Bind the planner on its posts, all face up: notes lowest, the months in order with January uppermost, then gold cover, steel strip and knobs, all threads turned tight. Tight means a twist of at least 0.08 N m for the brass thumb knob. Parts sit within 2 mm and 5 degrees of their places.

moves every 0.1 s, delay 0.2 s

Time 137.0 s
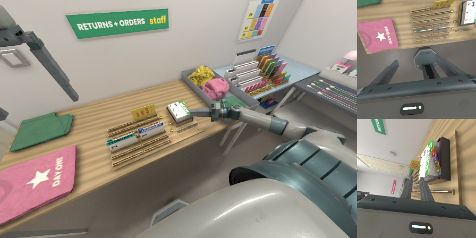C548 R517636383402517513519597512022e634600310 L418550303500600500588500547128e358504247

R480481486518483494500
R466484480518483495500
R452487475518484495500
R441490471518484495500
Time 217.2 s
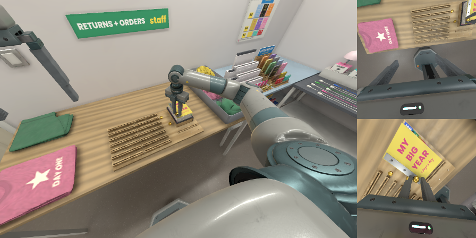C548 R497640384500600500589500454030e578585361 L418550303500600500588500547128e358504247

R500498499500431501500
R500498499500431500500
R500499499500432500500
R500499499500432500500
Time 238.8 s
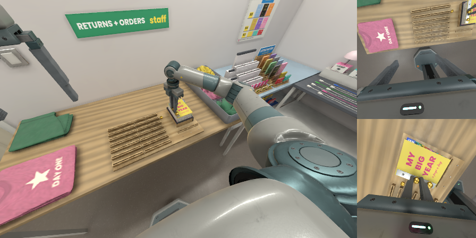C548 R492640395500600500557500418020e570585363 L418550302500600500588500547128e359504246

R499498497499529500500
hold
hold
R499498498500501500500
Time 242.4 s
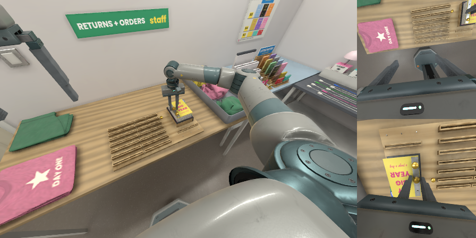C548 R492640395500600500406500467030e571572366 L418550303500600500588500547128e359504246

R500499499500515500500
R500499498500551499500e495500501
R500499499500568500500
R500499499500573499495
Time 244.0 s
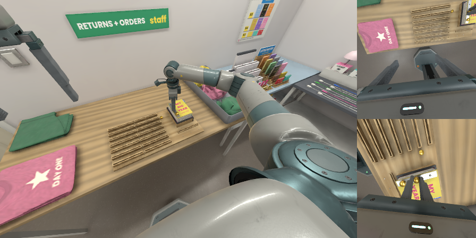C548 R491640395500600500505500600020e571576365 L418550302500600500588500547128e359504246

R501499498500574499500
R501499497500574499500
R501499497500574499500
R501498497500574499500
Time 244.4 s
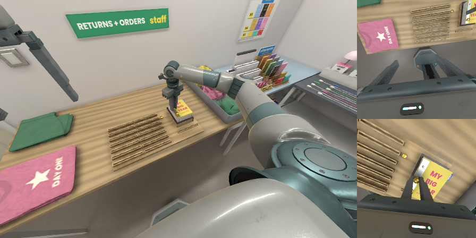C548 R491640395500600500577500564020e571579364 L418550302500600500588500547128e359504246

R501498497500574499500
R501498497500574499500
R501498497499574499500
R501498497499574499500
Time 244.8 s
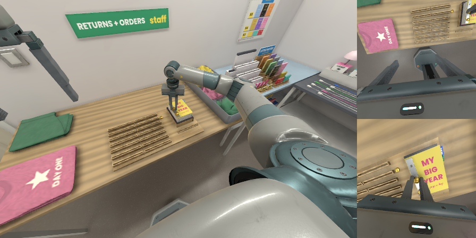C548 R492640395500600500599500487020e570582363 L418550302500600500588500547128e359504246

R500498497499574499500
R500498497500575499500
R500498497500571499500
R500498497500552500500
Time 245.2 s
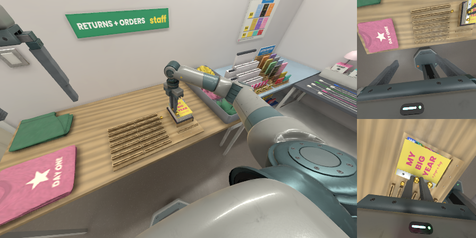C548 R492640395500600500558500419020e569585363 L418550302500600500588500547128e359504246

R500498498499529500500
hold
hold
hold
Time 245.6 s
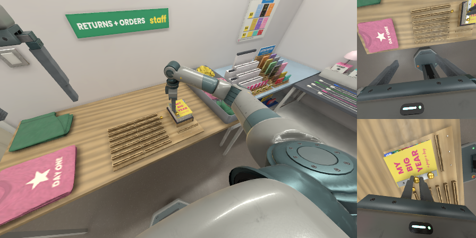C548 R492640395500600500498500400020e569588362 L418550302500600500588500547128e359504246

hold
R500498498500477500510
R500498498500454500500
R500498498500435500500
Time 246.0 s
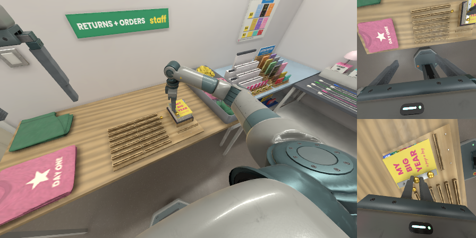C548 R492640395500600500496500400020e568589362 L418550302500600500588500547128e359504246

R500499498500428500500
R500499499500427501500
R500500499500426501500
R501499499500426501500
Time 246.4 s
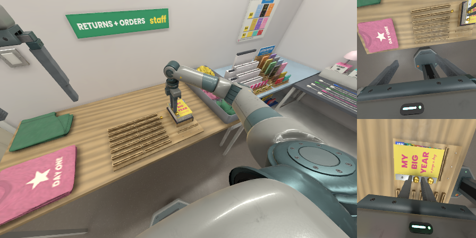C548 R492640395500600500551500414030e569586363 L418550303500600500588500547128e358504246

R501499499500426500500
R501499499500426500500
R500498499500426500500
R500499499500426501500
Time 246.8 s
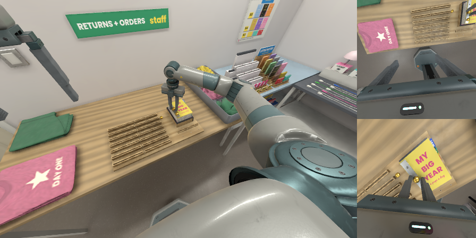C548 R492641395500600500598500478030e570582364 L418550303500600500588500547128e358504246

R500498499500426501500
R500498499500426501500
R500499499500426500500
R500499499500426500500
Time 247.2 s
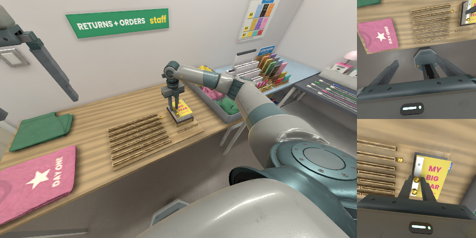C548 R492640395500600500582500557030e571579364 L418550303500600500588500547128e359504246

R500499499500426500500
R500499499500426501500
R500499499499426501500
R500499499499426501500
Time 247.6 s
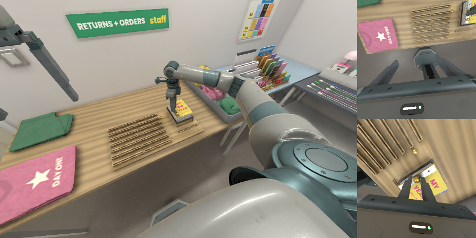C548 R492640395500600500515500599030e571577365 L418550303500600500588500547128e358504246

R501498499500426500500
R501499499500425500500
R501499499500425500500
R500499499500426501500
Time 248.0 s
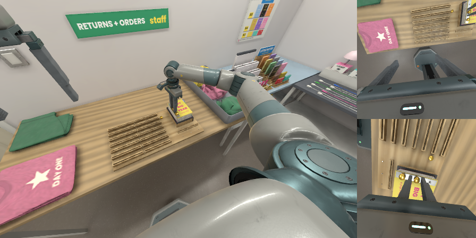C548 R491640395500600499438500578030e571575365 L418550303500600500588500547128e358504246

R500498499500426501500
R500498499500426501500
R500498499500426500500
R500499499500426500500
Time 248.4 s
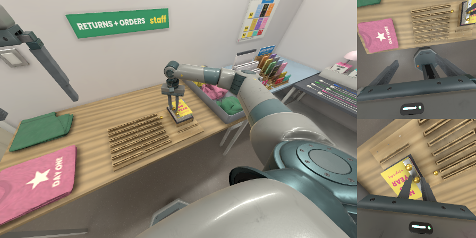C548 R492640395500600500400500497030e572572366 L418550303500600500588500547128e358504246

R500499499500433500486
R500499499500470500500e498495501
R500499499500513500500
R500499499500547500500
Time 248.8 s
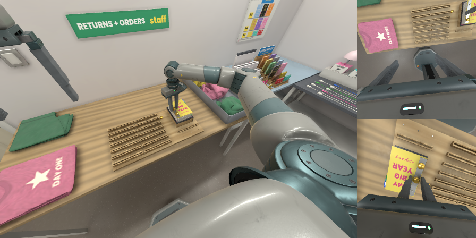C548 R492640395500600499426500433025e571571366 L418550303500600500588500547128e358504246

R500499499500563500500
R500499499500568500495
R501499499500569499500
R501499499500569499500
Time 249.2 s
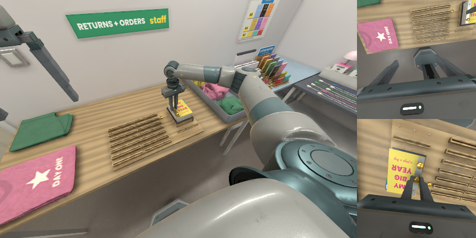C548 R492640395500600499411499455020e571571366 L418550303500600500588500547128e358504246

R501499499500569499500
R501499499500569499500
R501499499500569499500
R501499499500569499500
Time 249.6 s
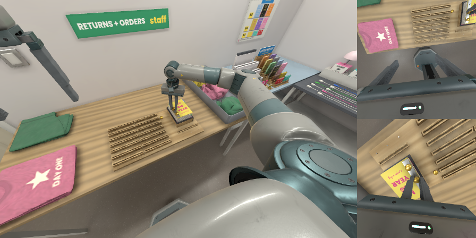C548 R491640395500600499404500530020e571573366 L418550303500600500588500547128e359504246

R501499499500569499500
R501499498500569499500
R501499498500569499500
R501499498500569499500
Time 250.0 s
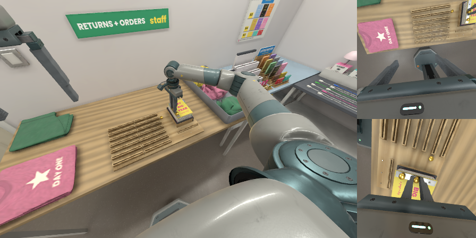C548 R491640395500600500452500588020e571575365 L418550303500600500588500547128e359504246

R501499498500569499500
R501499498500569499500
R501499498499569499500
R501499498499569499500
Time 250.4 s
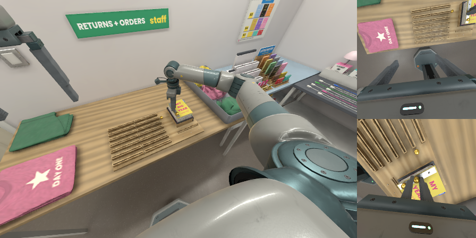C548 R491640395500600500526500597020e571577365 L418550302500600500588500547128e359504246

R501499497499569499500e495505500
R501499497500569499500
R501499497500569499500
R501499497500569499500
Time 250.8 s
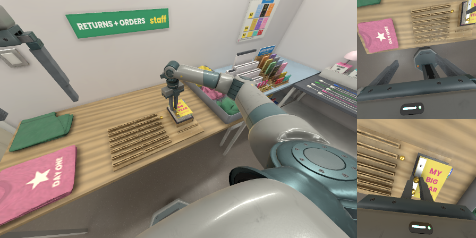C548 R492640396500600499586500552020e570579364 L418550302500600500588500547128e359504246

R501499498500566499500
R500499499500549500500
R501499500500528500500
hold
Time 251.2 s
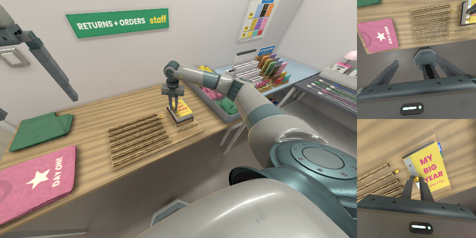C548 R491640395500600499596500471021e570582364 L418550303500600500588500547128e359504246

hold
hold
hold
R501499499500522499500
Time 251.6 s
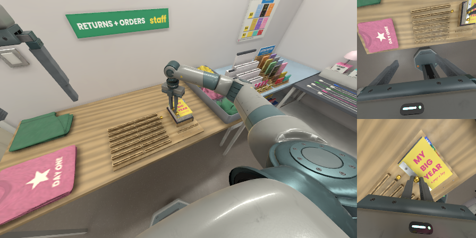C548 R491640395500600499590500456020e570582364 L418550303500600500588500547128e359504246

R501499499500540499500
R501499499500540499500
R501499499500526500500
hold
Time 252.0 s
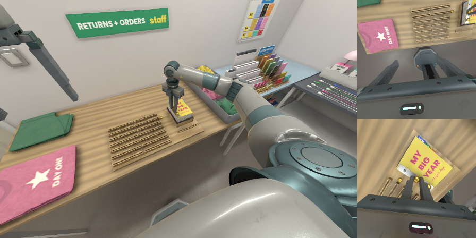C548 R492640395500600499577500436021e570583364 L418550303500600500588500547128e359504246

hold
hold
hold
R501499498500501499510
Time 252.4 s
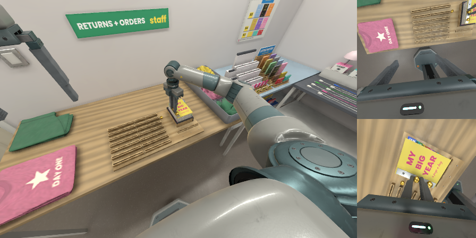C548 R492640395499600499567500425021e570584363 L418550302500600500588500547128e359504246

R501499498500500499509
R500499498500500500500
R500499499
R500499499500490500500
R500499499500471500500
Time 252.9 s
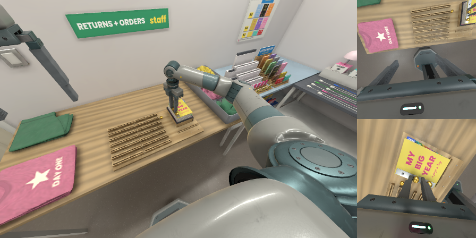C548 R492640395500600499566499425030e569584363 L418550303500600500588500547128e358504246

R500499499500454500500
R500499499500443501500
R500498499500439501500
R500498499500438501500
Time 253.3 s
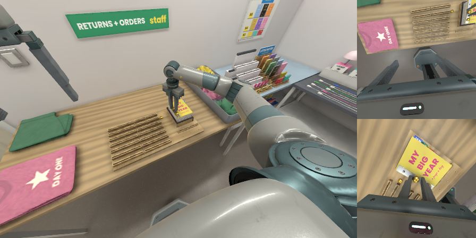C548 R492640395500600499582499443030e569583364 L418550303500600500588500547128e359504246

R500499499500437501500
R500499499500437501500
R500499499500437501500
R500499499500438501500
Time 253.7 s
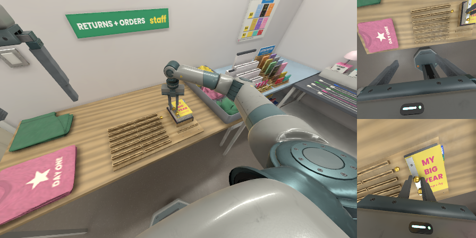C548 R492640395500600499600500507030e570580364 L418550303500600500588500547128e358504246

R500499499500438500500
R500499499500438500500
R500494499500445501500
R500487499500460501500
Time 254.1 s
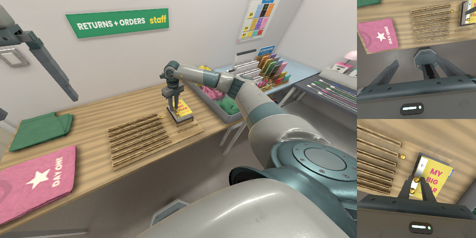C548 R492640395500600499572501569030e570578365 L418550303500600500588500547128e359504246

R493481499500472501500
R481479499500477500500
R466483500500476500504
R453490501500474500500
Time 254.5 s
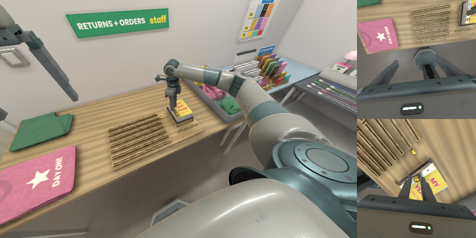C548 R491638395500600499528501596030e571575365 L418550303500600500588500547128e358504246

R449498501500474500500
R450504500501474500500
R461513500501474500500
R476522500501474501500
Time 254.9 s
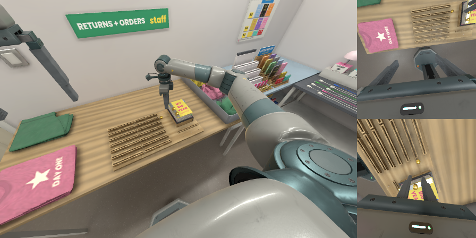C548 R479634396500600499501501600034e558573367 L418550303500600500588500547128e359504246

R489532500500474501500
R497539499500476501500
R500542499500480501500
R501544499501487500500
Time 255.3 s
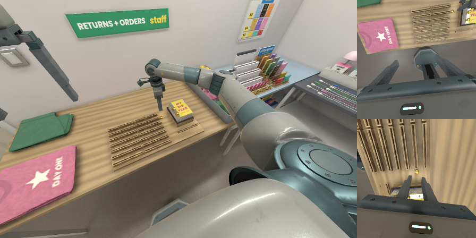C548 R469640396500600499472501596034e549575367 L418550302500600500588500547128e359504246

R501538499
R500527498
R500514499500499501500
hold
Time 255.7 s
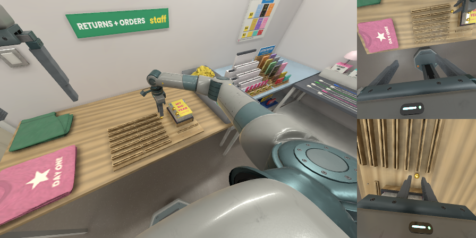C548 R468654396501600499455501590034e547581366 L418550302500600500588500547128e359504246

hold
hold
R500503499
R500506499501500500500
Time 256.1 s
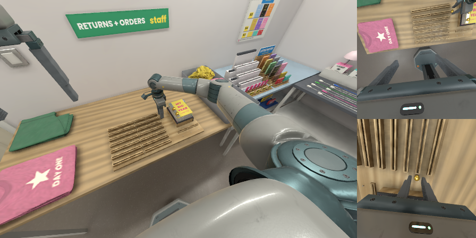C548 R468658396500600499455501589034e547583365 L418550302500600500588500547128e359504246

R500511499
R500513499
R501512499
R501508499
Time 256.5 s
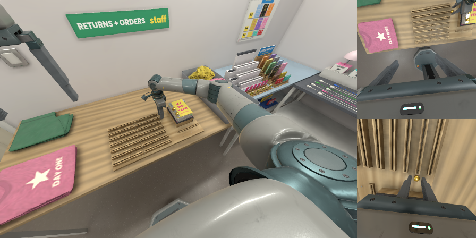C548 R468659396500600500455500589034e547584365 L418550303500600500588500547128e359504246

R501504499
hold
hold
R500499500500500500482
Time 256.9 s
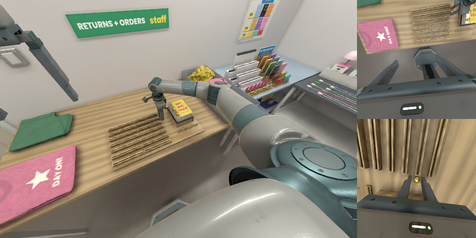C548 R468663396500600500455500589034e547586364 L418550303500600500588500547128e359504246

hold
hold
hold
R501498499500500500494
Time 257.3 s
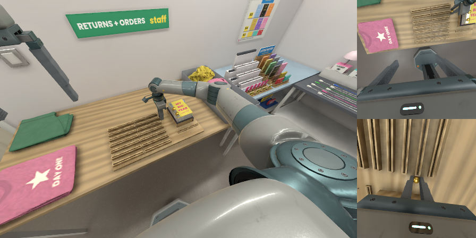C548 R468663396500600500455500589021e547586364 L418550303500600500588500547128e359504246

R501493499
R500486499500498500500
R500474499501494500500
R499465498500488500500
R499458498500483500500
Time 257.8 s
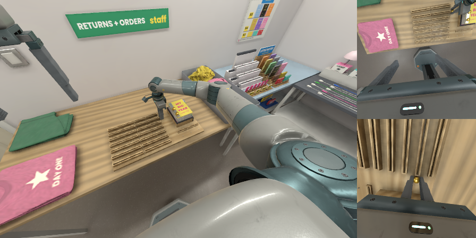C548 R468662396500600500454500589021e547585365 L418550302500600500588500547128e359504246

R499455498500479500500
R501455499500477500500
R503458500500476500500
R511466505500476500500
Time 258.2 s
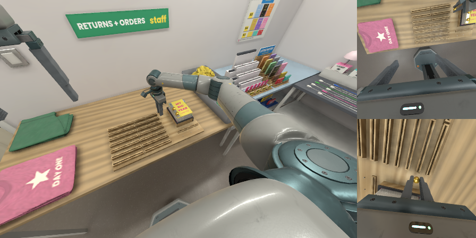C548 R468650396500600500441500581021e548579366 L418550302500600500588500547128e359504246

R518476509500477500500
R526485514500477500500
R530491516500477500500
R533494517500476500500
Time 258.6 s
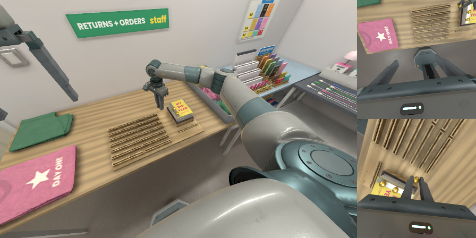C548 R470639397500600501422499562021e551572368 L418550303500600500588500547128e359504246

R532494517500477499500
R529496516500480499500
R523498513500484499500
R515502508500489500500
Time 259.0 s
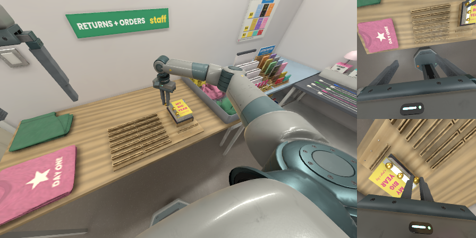C548 R480636403499600500408499540021e558570368 L418550302500600500588500547128e359504246

R508503503
hold
R501501499
hold
